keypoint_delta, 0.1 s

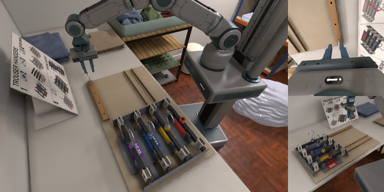R -259 510 619, 1 100 1, -93 1 -36, 26. Base. Camera 647, 3 75 66, 100 -4 0

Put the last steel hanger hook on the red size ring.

R484502511498500504503500494 B500500500
